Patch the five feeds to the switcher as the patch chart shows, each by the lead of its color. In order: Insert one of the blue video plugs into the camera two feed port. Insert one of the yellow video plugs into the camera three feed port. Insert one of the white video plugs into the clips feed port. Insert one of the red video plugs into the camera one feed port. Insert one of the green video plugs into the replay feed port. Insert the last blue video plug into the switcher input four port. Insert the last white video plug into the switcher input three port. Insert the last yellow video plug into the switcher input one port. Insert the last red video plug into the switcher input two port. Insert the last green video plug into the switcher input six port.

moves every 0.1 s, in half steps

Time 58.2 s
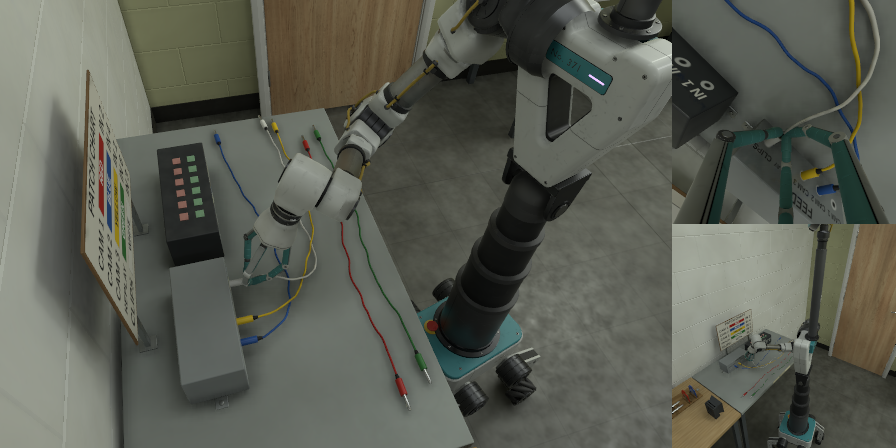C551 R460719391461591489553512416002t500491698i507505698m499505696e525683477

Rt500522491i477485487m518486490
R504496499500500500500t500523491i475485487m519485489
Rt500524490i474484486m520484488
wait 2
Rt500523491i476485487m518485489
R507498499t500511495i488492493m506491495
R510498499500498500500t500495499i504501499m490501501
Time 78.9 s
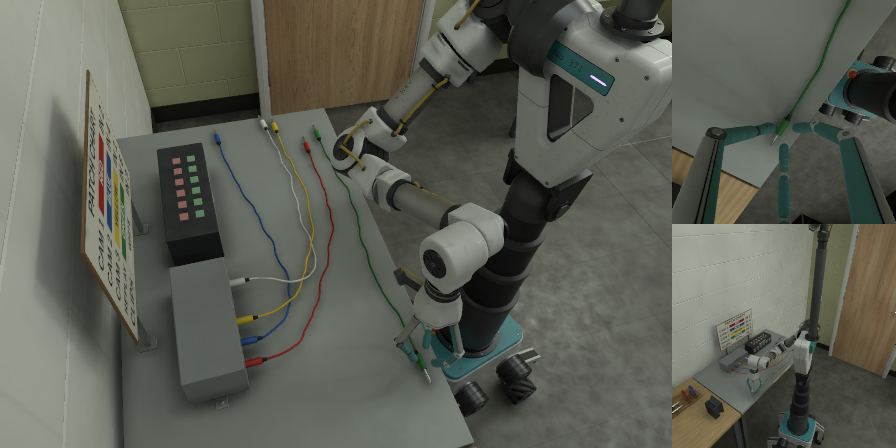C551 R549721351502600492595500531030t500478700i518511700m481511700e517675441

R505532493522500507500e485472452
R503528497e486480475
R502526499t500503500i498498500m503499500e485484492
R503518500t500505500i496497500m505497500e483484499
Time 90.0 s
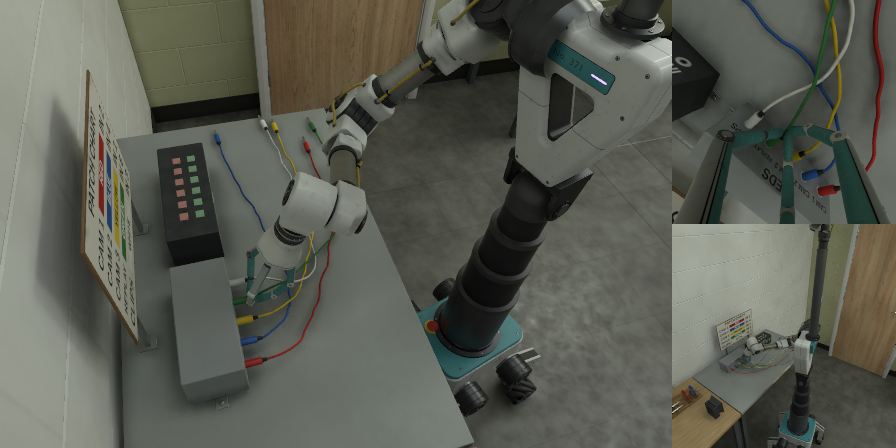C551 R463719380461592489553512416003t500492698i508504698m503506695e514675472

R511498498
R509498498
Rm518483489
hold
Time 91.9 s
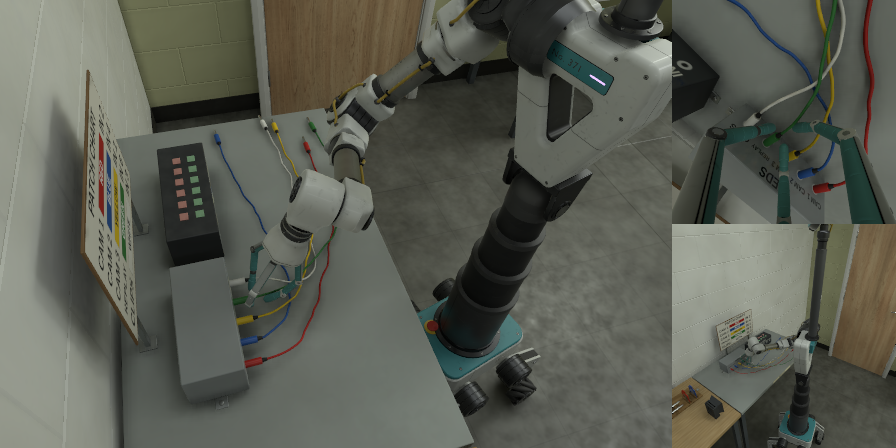C551 R465717381461591488553512416030t500479700i519511699m481511700e514676474

R511462538497520503500
R502458567495536504500
R491456597494548505500e522508547
R479460620495554507500
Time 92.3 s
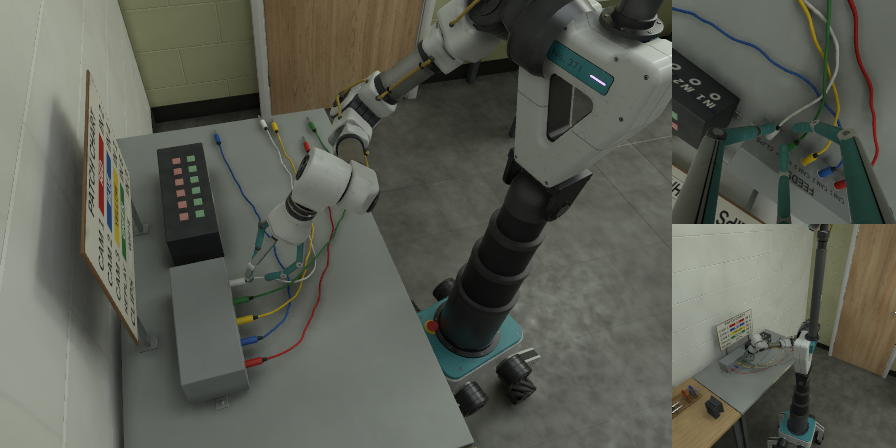C551 R465711393457590494534510407030t500479700i519511699m481511700e516676479

R469464632495556507500
R461472636497554505500
R456478636497550505500
R454482637498548504500
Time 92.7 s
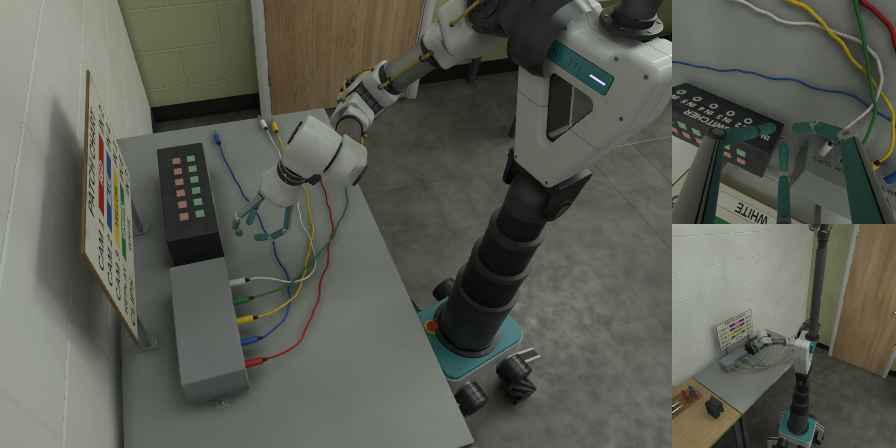C551 R458706417454589505504508400030t500479700i519511699m481511700e520676491

R453486635497546503500
R450488635498546501500
R447490635497546500500
R447492635497546500500
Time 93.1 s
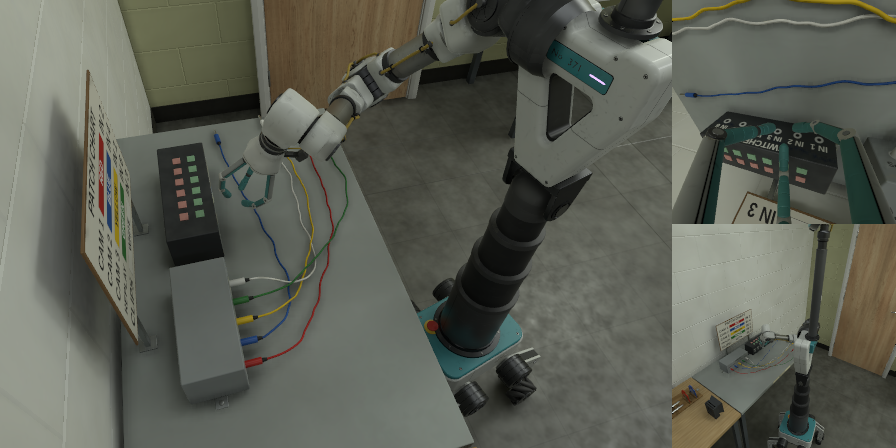C551 R449705441457589516477506403030t500479700i519511699m481511700e523672502

R444494635497546500500
R446498636497546497500
R443500636496546495500
R441502634495548497500
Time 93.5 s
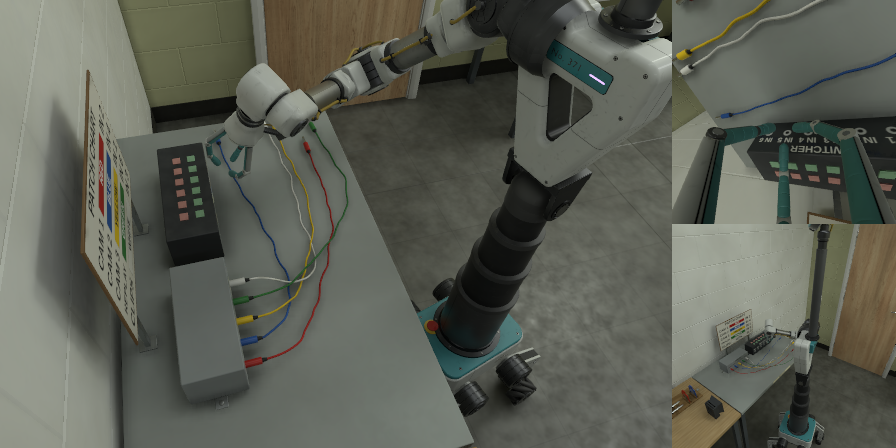C551 R439705465464590524452504413030t500479700i519511699m481511700e525669510

R441504634493548495500
R441508634492550494500
R440512636489552493500
R440518633486554493500
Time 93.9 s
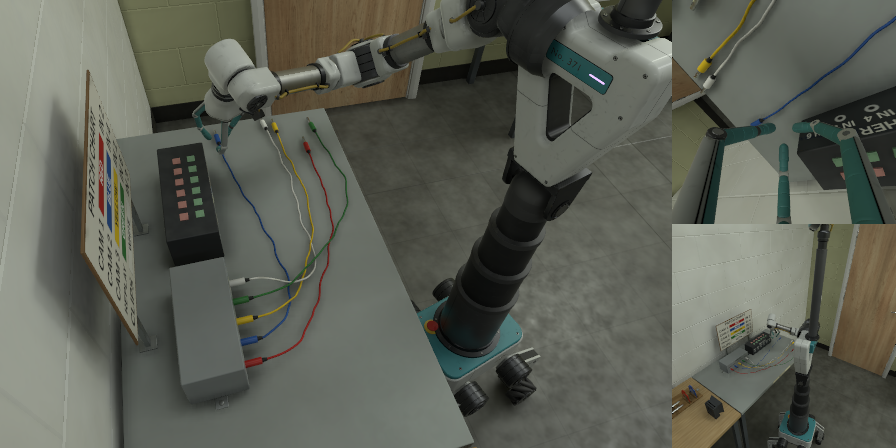C551 R429707489476593528428502431030t500479700i519511699m481511700e523666512

R442524632484558493500
R449526612481556493500
R464528584482548494500
R479524552486536496500
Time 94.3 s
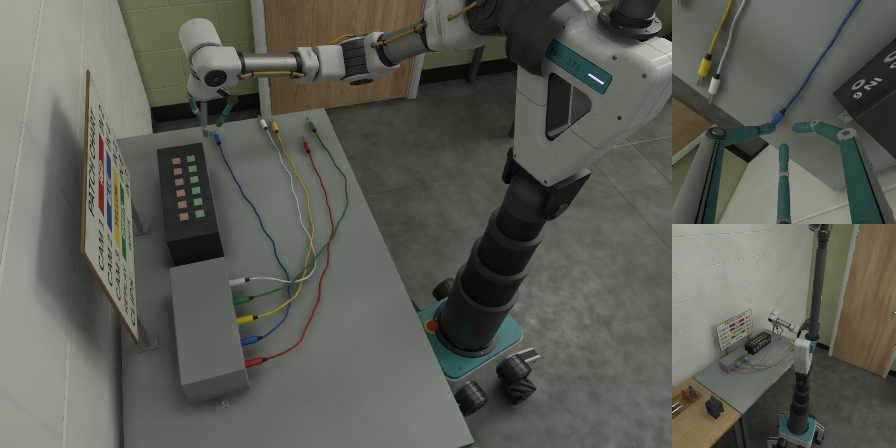C551 R421713507489597523410500456030t500479700i519511699m481511700e518663510

R491520526493522498500
R498512513
R501508504500504500500
hold
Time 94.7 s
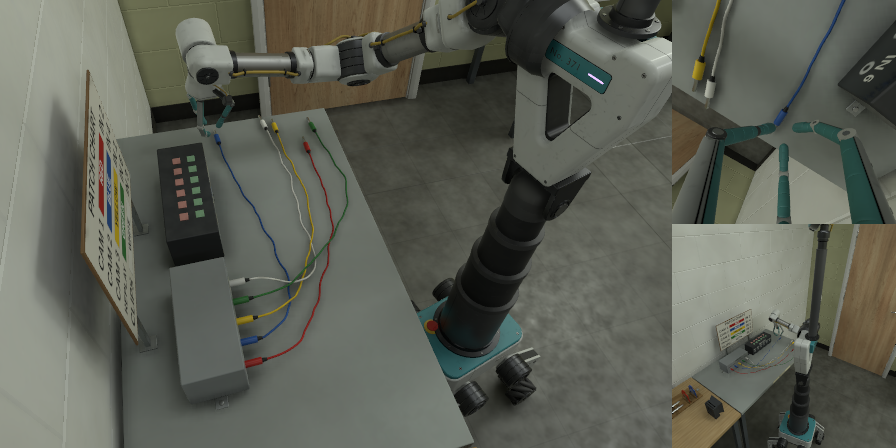C551 R420716509492597521407500463030t500479700i519511699m481511700e516662508

hold
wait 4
R503494497
hold
hold
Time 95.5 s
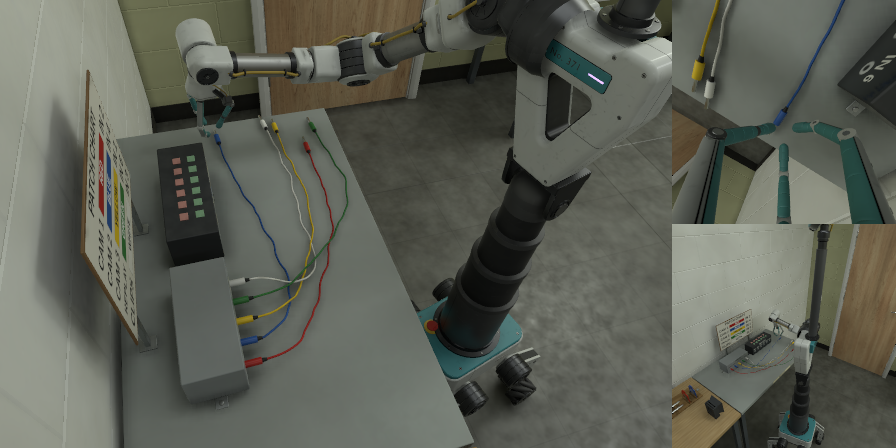C551 R420716509491597521407500463030t500479700i519511699m481511700e516662508

hold
R505508503492500497500
R508520506485500495500
R509530511474502491500
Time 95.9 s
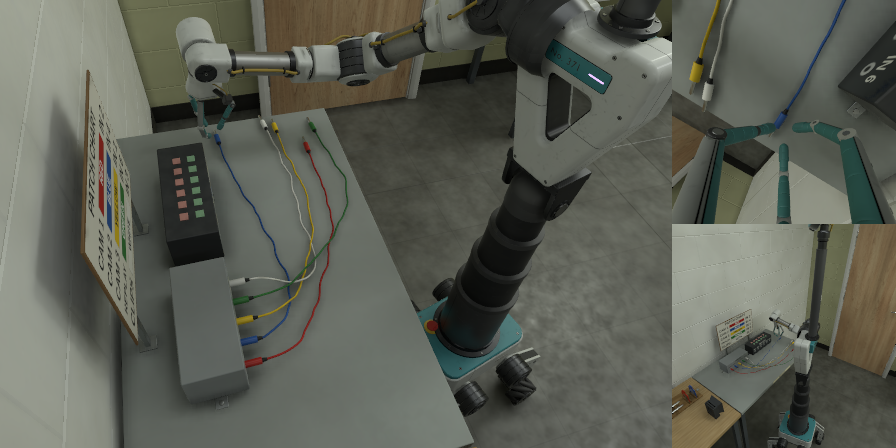C551 R421718509493598516407500463030t500479700i519511699m481511700e516662508

R508534512470502489500
R506534510472502489500
R505532506478500493500
R504528502
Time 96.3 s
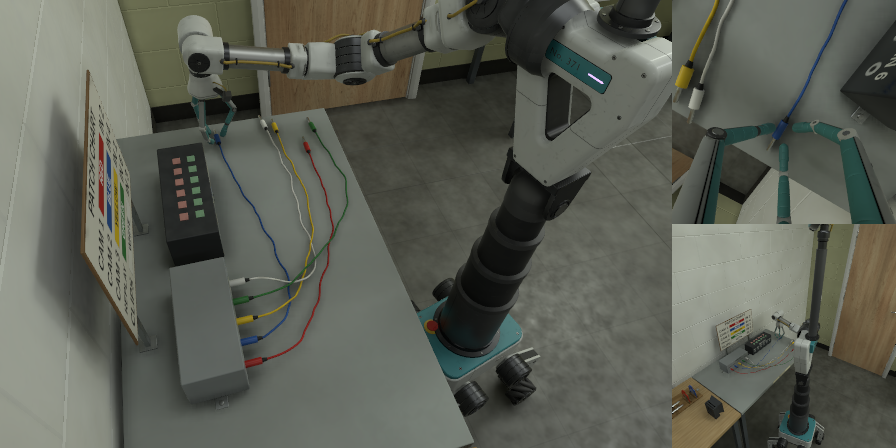C551 R422724510499600501407500464030t500479700i519511699m481511700e515661508

R504524499t500503500i498499500m503499500
R504516499t500505500i496498500m505497500
R504510499t500505500i496498500
Rt500505500i496498500m505497500
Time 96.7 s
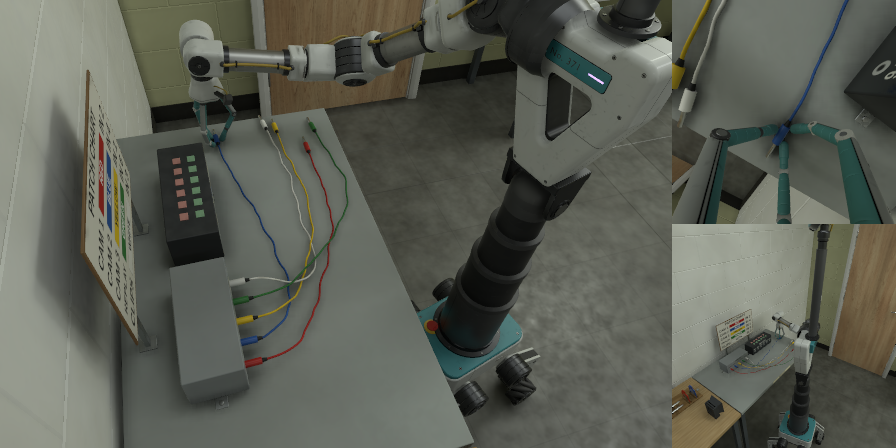C551 R422727510499600500407499463021t500483700i515509699m485509700e515662507

Rt500505500i496498500m505497500
Rt500500499i500499500
R503502497503500500500t500505498i495496498m506496498
Rt500510496i488492495m512493495
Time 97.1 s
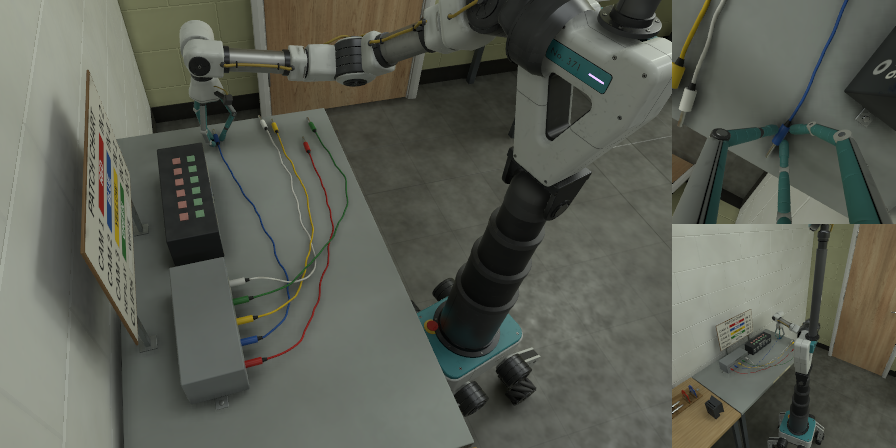C551 R422727510499600500407499464017t500484699i513508699m488507699e515662507

R506500498503500500500t500515495i483490493m516490493
R506500498507498502500t500515495i487490494m513490494
R506500495512494505500i490491496m510491495
R506500492522490510500
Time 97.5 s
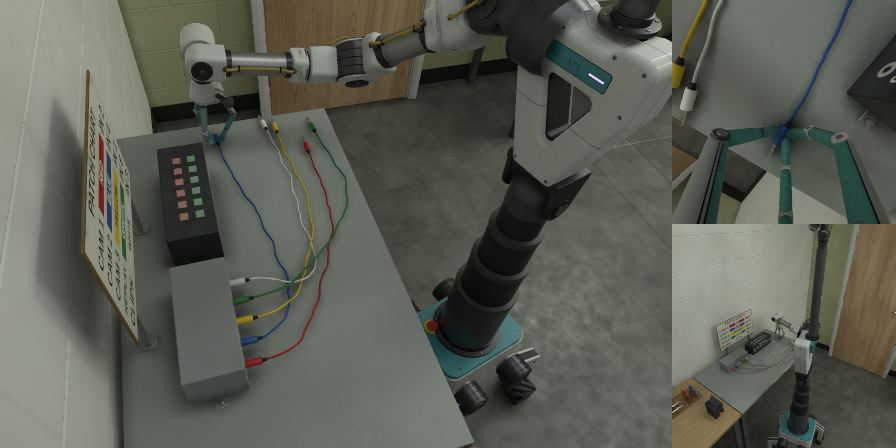C551 R422727510497600505408500462009t500486698i506507697m494507697e516663508

R508502491530486514500
R509502489534484515500
R509504489536484517500
R509504489535484520500
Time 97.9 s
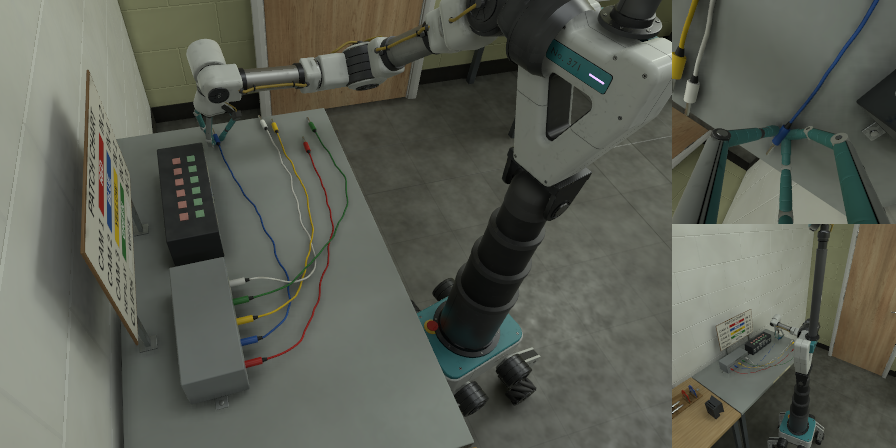C551 R422727509487596524411500454009t500486698i504508697m494507697e521666509

R511506491535484520500i493490496m510490495
R511508491537484521500
R511508491535484523500
R511510491535484523500
